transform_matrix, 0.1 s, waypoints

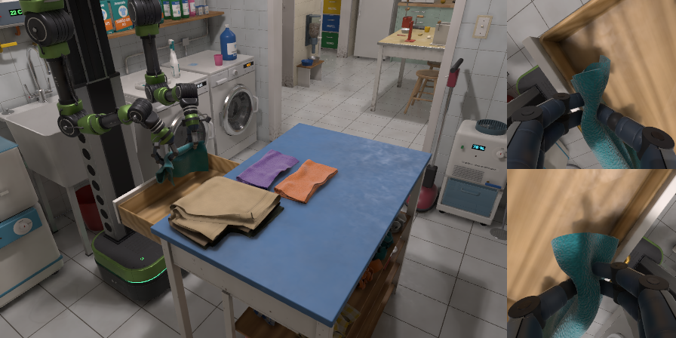R 431 -92 913, -6 0 -100, -80 -59 5, 5, tips 0 -12 142, 12 9 143, -12 11 144. L 432 78 913, -5 0 -100, 81 -58 -4, 6, tips 0 10 142, 12 -12 145, -12 -12 145. Base. Camera 1497 -953 1638, -51 70 -51, 82 57 -3
right matrix: 0.591 -0.804 -0.061 0.431 -0.806 -0.592 0.002 -0.092 -0.038 0.048 -0.998 0.913; gripper: 0.005; thumb: 0.000 -0.012 0.142; index: 0.012 0.009 0.143; middle: -0.012 0.011 0.144
left matrix: 0.581 0.812 -0.048 0.432 0.813 -0.582 0.001 0.078 -0.027 -0.040 -0.999 0.913; gripper: 0.006; thumb: 0.000 0.010 0.142; index: 0.012 -0.012 0.145; middle: -0.012 -0.012 0.145
base: 0.000 0.000 0.000

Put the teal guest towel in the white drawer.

right matrix: 0.576 -0.816 -0.053 0.430 -0.817 -0.577 0.002 -0.093 -0.033 0.042 -0.999 0.867; gripper: 0.000; thumb: 0.000 0.013 0.129; index: 0.012 -0.007 0.135; middle: -0.012 -0.008 0.135
left matrix: 0.565 0.824 -0.048 0.432 0.825 -0.565 0.007 0.080 -0.022 -0.044 -0.999 0.866; gripper: 0.000; thumb: 0.000 -0.013 0.129; index: 0.012 0.008 0.135; middle: -0.012 0.008 0.135
